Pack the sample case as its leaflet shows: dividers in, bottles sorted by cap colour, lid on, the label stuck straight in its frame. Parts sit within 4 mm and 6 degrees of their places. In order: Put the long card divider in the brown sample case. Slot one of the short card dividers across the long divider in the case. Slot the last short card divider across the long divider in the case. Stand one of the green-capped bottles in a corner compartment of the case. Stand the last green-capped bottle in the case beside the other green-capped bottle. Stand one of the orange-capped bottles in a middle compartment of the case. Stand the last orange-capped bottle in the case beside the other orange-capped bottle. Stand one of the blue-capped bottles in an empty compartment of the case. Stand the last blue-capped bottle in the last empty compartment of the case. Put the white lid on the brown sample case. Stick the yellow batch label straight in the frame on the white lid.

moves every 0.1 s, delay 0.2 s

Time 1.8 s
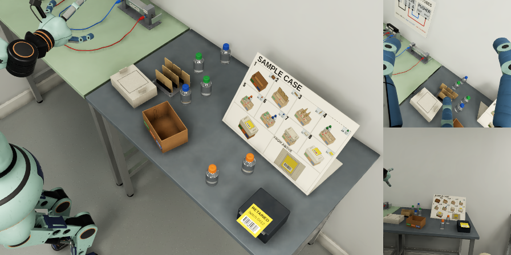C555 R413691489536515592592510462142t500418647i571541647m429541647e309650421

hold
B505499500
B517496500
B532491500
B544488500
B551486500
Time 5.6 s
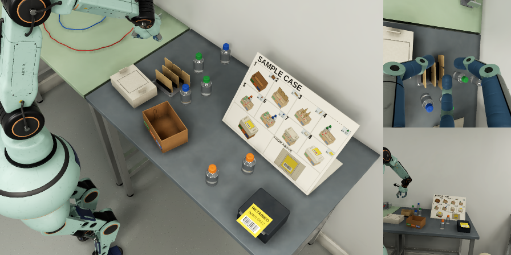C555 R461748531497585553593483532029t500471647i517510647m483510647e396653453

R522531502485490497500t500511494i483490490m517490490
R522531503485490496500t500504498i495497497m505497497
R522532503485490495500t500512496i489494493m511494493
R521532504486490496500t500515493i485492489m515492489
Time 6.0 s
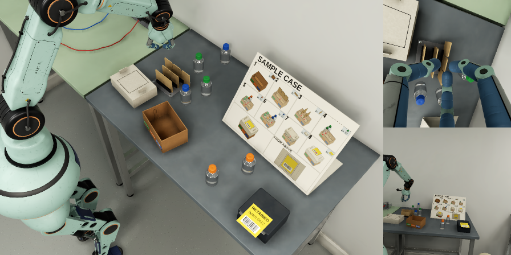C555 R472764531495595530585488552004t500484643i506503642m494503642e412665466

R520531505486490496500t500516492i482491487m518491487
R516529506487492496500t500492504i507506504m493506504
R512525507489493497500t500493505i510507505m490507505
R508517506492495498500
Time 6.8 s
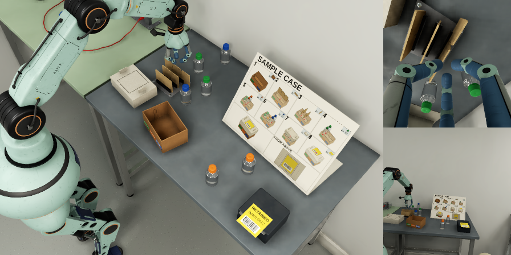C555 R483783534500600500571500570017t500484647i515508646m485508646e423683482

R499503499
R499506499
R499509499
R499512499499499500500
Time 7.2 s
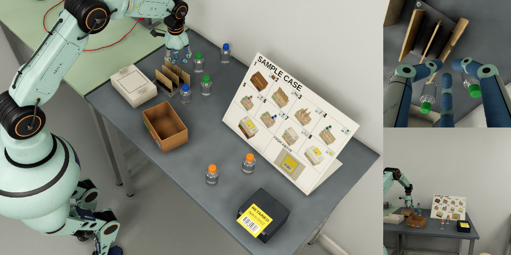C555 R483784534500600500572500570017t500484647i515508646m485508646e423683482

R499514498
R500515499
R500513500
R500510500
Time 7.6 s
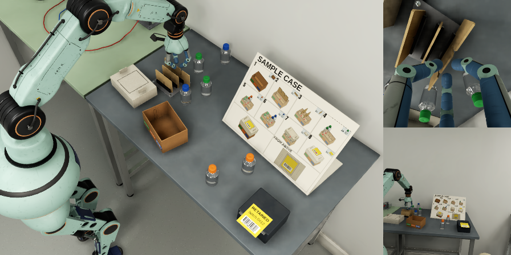C555 R482790533500600500571500570017t500484647i515508646m485508646e425686483

R500507500
R500505500
hold
hold
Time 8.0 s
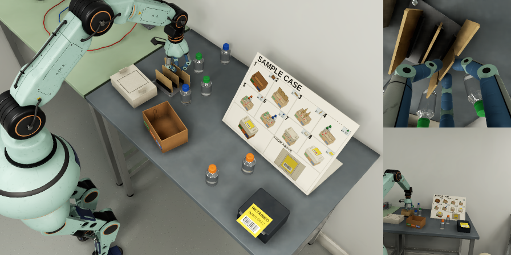C555 R482794533500600499571500570017t500484647i515508646m485508646e425687483

Rt500505500i496498500m504498500
hold
Rt500505500m504498500
Rt500505500i496498500m504498500
Rt500505500i496498500m504498500
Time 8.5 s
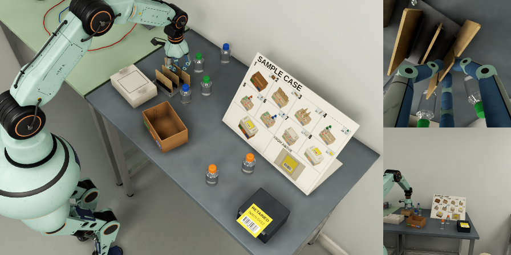C555 R482794533500600500571500570012t500487647i513507646m487507646e425687484

Rt500500499i496498500m502499500
Ri495497500m499500500
Rt500499499i495496499
Rt500507497i494496496m507495496
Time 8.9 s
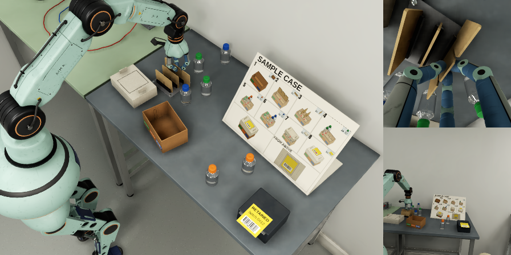C555 R482794533500600500571500570006t500490647i510506647m490506647e425687483

Rt500519490i481488485m522487485
Rt500529481i471482472m532481472
Rt500530479i469480468m532480469
Rm531481470
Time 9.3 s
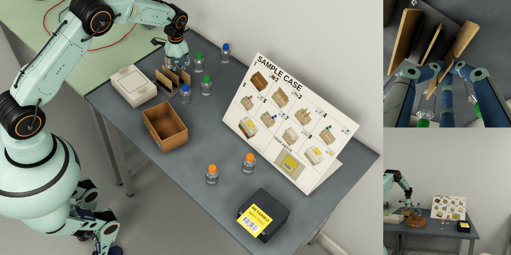C555 R482794533500600500571500570001t500490646i505504646m493505645e425687484

Ri470480469m531481469
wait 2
R500496500
R500491500
R500484499t500528480i469480468
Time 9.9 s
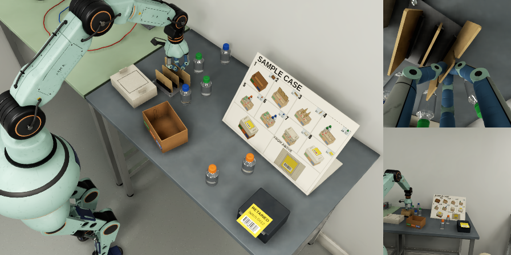C555 R482794533500600499571500570000t500492645i505504645m495505645e425687484

R500477497
R499471491500501500500
R498466485500502500500
R496462478500503501500
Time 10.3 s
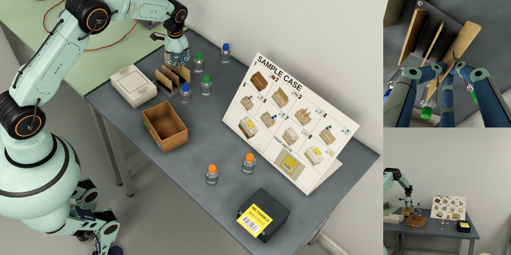C555 R482784532501600500571500570000t500492645i505505645m495505645e423682480

R496462472500504501500
R495464468500505500500
R495467466500505500500
R494476463500505500500
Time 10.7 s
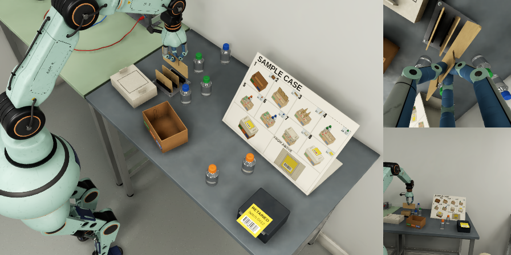C555 R481767520500600500575499566000t500492645i505505645m495505645e417670471

R494487459499505501500
R494498455499505501500
R494506453499505500500
R493512453499504500500
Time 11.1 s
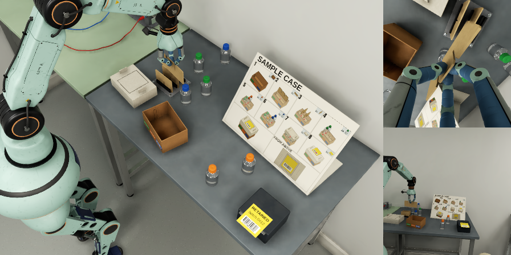C555 R479761505500600500580500561000t500492645i505505645m495505645e412663463

R493514452500504500500
R493515452500505500500
R493516453499505500500
R494515458499504500500
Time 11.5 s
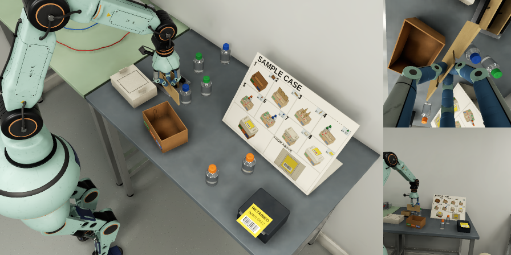C555 R476766484500600501583499555000t500492645i505505645m495505645e407658454

R495512465499503500500
R497509474499503500500
R498506484
R499503492
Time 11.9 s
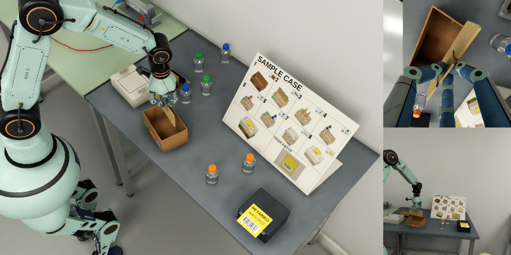C555 R473772467500600500586500550000t500492645i505505645m495505645e406656449

hold
hold
hold
R500502501499500500500
R499504501
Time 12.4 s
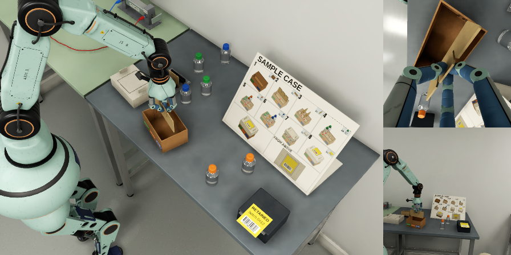C555 R473773464500600500587500549000t500492645i505505645m495505645e406656447

R499507500498499499500
R499511500498499499500
R499515500
R500517500499500500500
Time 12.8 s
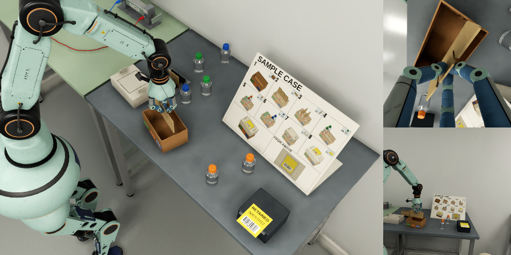C555 R473775464501600498587500550000t500492645i505505645m495505645e407656448

R500518500
R500520500
R500522500
R500522500
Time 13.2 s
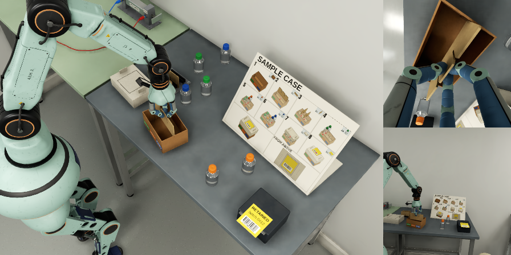C555 R473782464501600496587501550000t500492645i505505645m495505645e410659450

R500518500
R500515500
R500510500
R500506500t500522486i475484478m525484479
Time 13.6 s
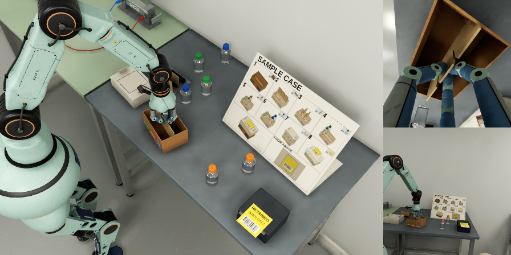C555 R472791464501600496587501550000t500492645i505505645m495505645e416662451

Rt500508496i490494494m509494494
Rt500499500i501500500m499500500
Rt500497500i503501500m498501500
Rt500496500i504502500m496502500
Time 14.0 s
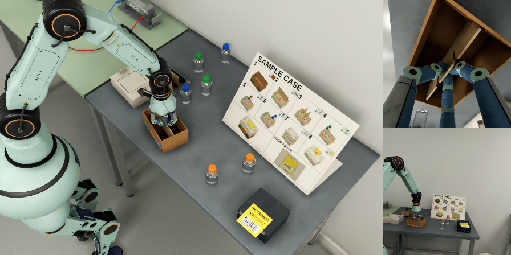C555 R472794464501600497587501550000t500491646i505505646m494505645e418664452

Rt500494499i507503500m495502500
Rt500493500i507502501m494502501
Rt500496500
Rt500499501m497501501
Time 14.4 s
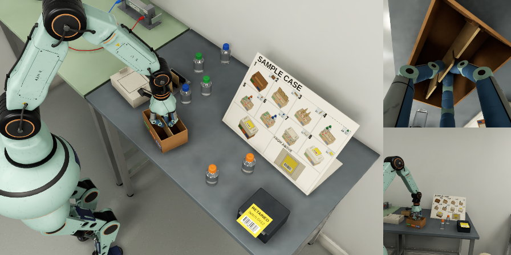C555 R472794464501600497587501550008t500487646i509507646m491507645e418664452

hold
hold
hold
R500496500m499500500
R500491500
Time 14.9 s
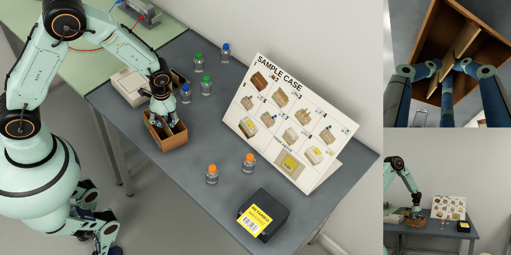C555 R472794464501600497587501550017t500483647i514508647m486508646e418664452

R500486503500499500500
R500482508
R500482518500498500500
R500485528501496500500
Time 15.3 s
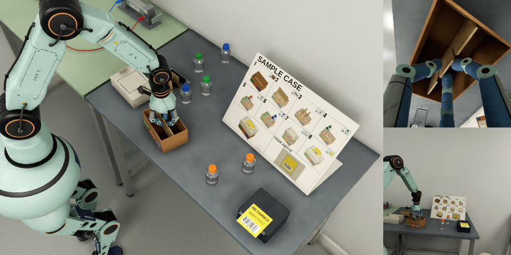C555 R473789465501600497586501551017t500483647i514508647m485508646e414661451

R501490539501494500500
R502495547501493501500
R502498551501493501500
R501499550501494500500
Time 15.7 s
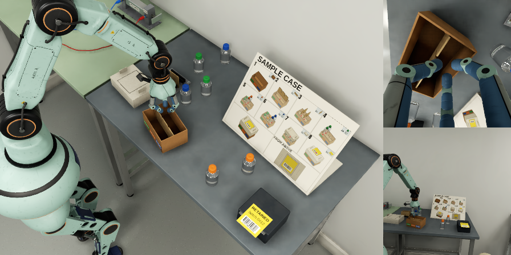C555 R473784478502600497582500557017t500483647i514508647m485508646e413662457

R501499551502493500500
R501499550502493501500
R501499545501494501500
R501499538501495500500
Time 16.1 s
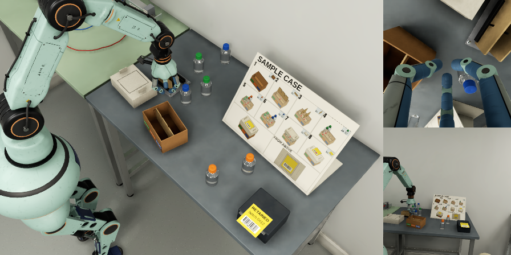C555 R473783498501600498577500564017t500483647i514508647m485508646e414665463

R501499528501496500500
R501500517501497500500
R501500508
hold
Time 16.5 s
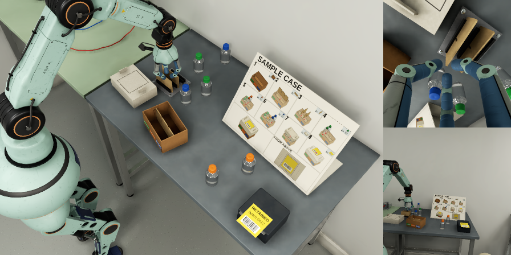C555 R473783515500600499572501570017t500483647i514508647m485508646e416670471

hold
R500500500
hold
R500503500
R500507500
R500512500
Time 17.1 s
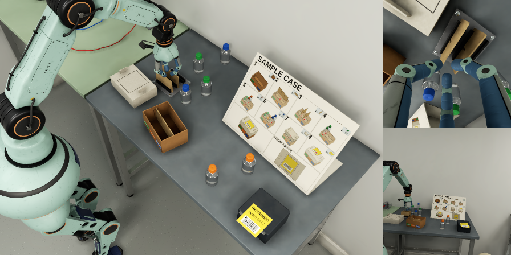C555 R474783517501600500571500570017t500483647i514508647m485508646e416671472

R500515501
R500516501
R500515500
R500511500
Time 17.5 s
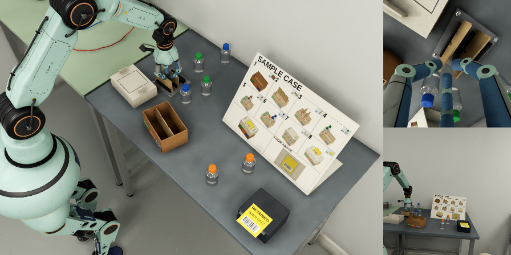C555 R473787517500600500571500570017t500483647i514508647m485508646e418673473

R500506500
hold
hold
Rt500505500i496498500m504498500
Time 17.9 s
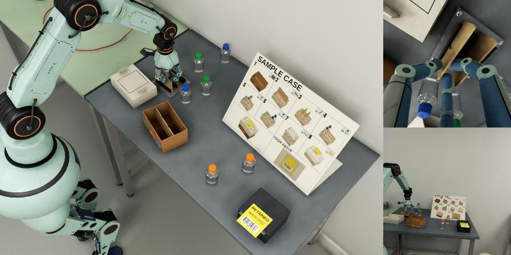C555 R474792517501600500571500570017t500483647i514508647m485508646e420675475

hold
Rt500505500i496497500
Rt500505500i495497500m504498500
Rt500505500m504498500
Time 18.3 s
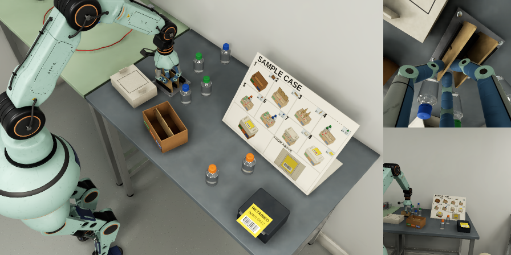C555 R473792517501600500571500570010t500487647i511507647m488507646e420675475

Rt500501500
Ri500500499m505497500
Rm505496500
Rt500500499m505496499
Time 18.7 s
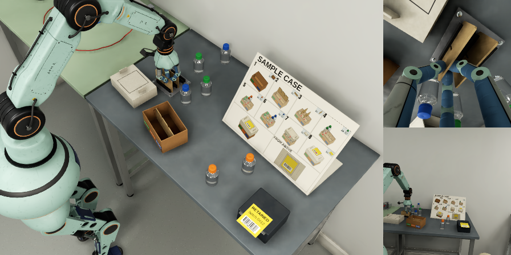C555 R473792517501600500571500570005t500489648i509506647m491506647e420675475

Rt500513493i485491491m513492490
Rt500525485i472483479m525485477
Rt500532477i465479466m533480465
Rt500530479i467480468m532480467
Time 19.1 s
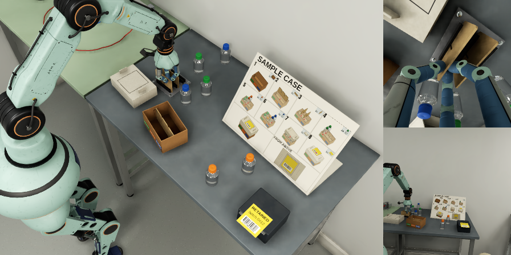C555 R473792517501600500571500570000t500490646i507504645m495504646e420675475

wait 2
R500496500
R500491500
R500484499
R499479498501502500500
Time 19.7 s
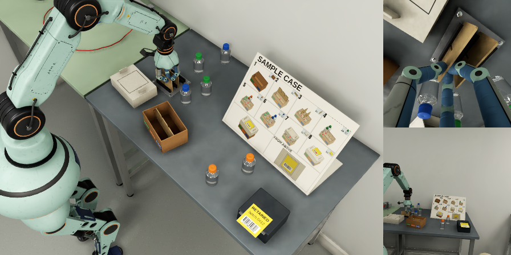C555 R473792517500600500571500570000t500491646i505504645m495504646e419675474

R499477495500506501500
R498478492500509501500
R498482488500513500500
R497486485500516500500
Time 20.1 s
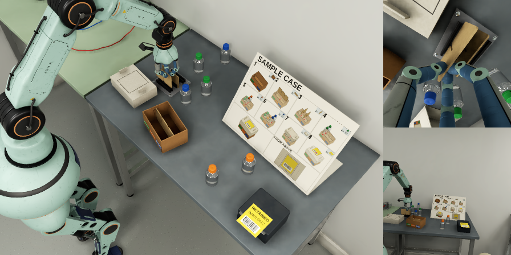C555 R473783516500600500574500567000t500491646i505504645m495504646e417671472

R497488484500518500500
R497489483500519501500
R497489483500519501500
R497490483499519500500
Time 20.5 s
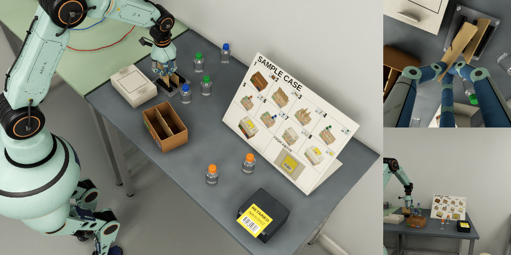C555 R472777510500600500587499549000t500491646i505504645m495504646e413666467

R497491482499519500500
R497493482500519500500
R497495481500519500500
R497496481500519500500
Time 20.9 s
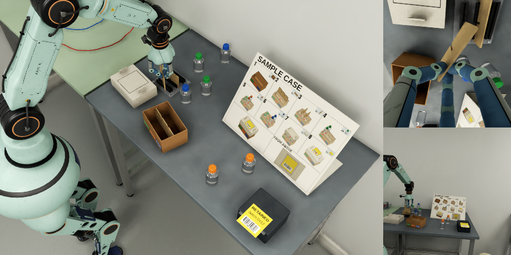C555 R471772502500600500598500522000t500491646i505504645m495504646e409662462

R496498480500519501500
R496498480500518501500
R497498480500519500500
R497498481499519500500
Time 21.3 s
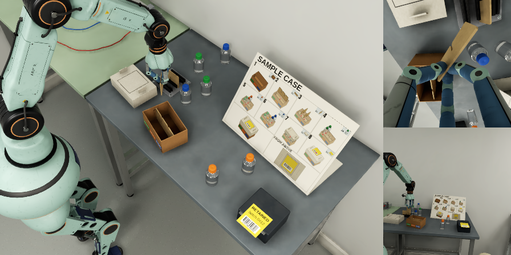C555 R469770494500600500600500493000t500491646i505504645m495504646e406659457

R496498481499518500500
R496498480500518500500
R496497480500519500500
R497498480500519500500
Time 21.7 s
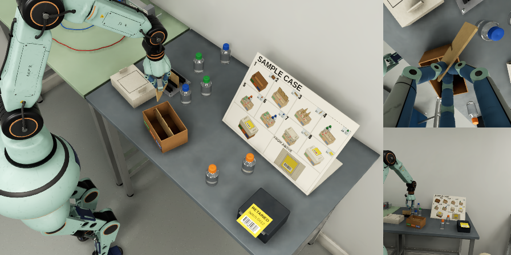C555 R468770485500600500594500465000t500491646i505504645m495504646e404656454

R497499480500519500500
R497500481500519500500
R496503481500519501500
R497505481500518501500
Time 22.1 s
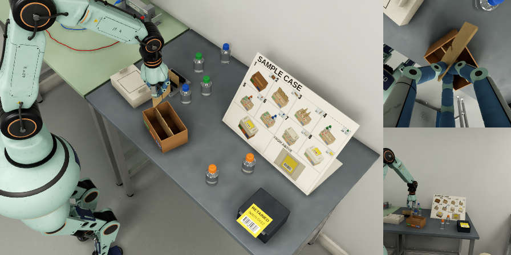C555 R467769476500600500580500440000t500491646i505504645m495504646e401654450

R497506484499516500500
R498505487499514500500
R498504490500510500500
R499503494500507500500
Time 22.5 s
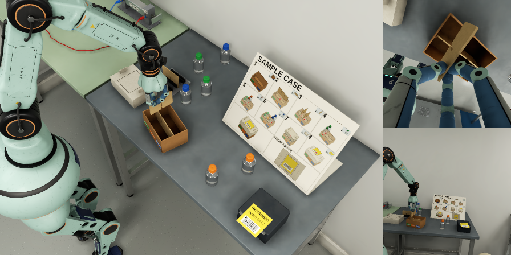C555 R465771468500600500558500419000t500491646i505504645m495504646e400653447

R500502497
hold
hold
hold
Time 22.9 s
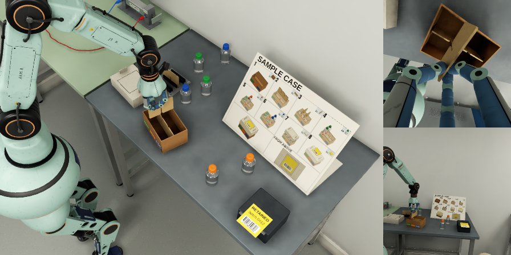C555 R465772465500600500551500414000t500491646i505504645m495504646e400653447

R499502501500500501500
R499504501499501502500
R500507500499501502500
R500510500499501502500
R500514500499501502500
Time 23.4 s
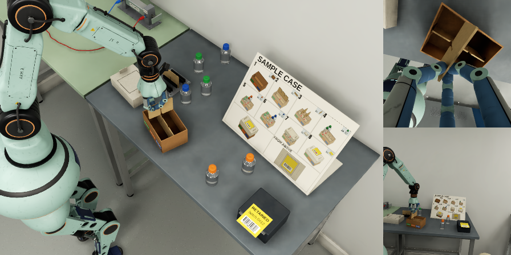C555 R464773465498600499550500414000t500491646i505504645m495504646e401654447

R500516500
R500516500
R500516500
R500515501
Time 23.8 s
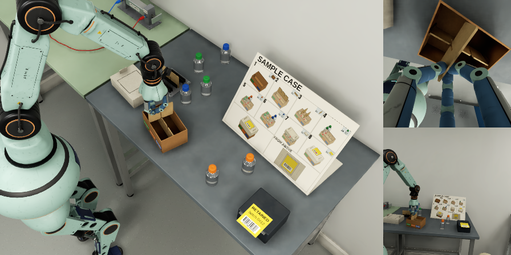C555 R464778465496600498549500413000t500491646i505504645m495504646e405656449

R500516500
R500514500
R500512500
R500509500
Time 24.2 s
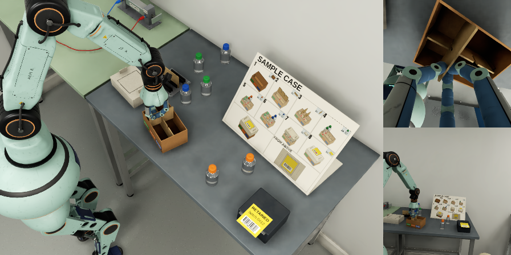C555 R464785466496600498549500413000t500491646i505504645m495504646e410658450

R500506500t500523486i474484478m526484477
Rt500508496i490494494m510494494
Rt500499500i501500500m499500500
Rt500497500i502501500m497501500
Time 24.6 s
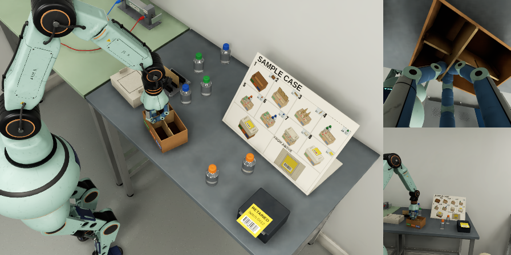C555 R464789465496600498549500413000t500491646i505504645m495504646e412660451

Rt500496499i503502499m497502499
hold
Ri502501500
Ri502501501m497502500
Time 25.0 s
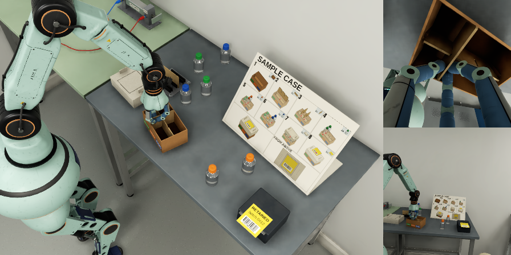C555 R464790465496600498549500413005t500487646i507506645m492505646e412660451

Rt500500501i503501502m496501501
Ri503501501
Rt500500501
Ri502500500
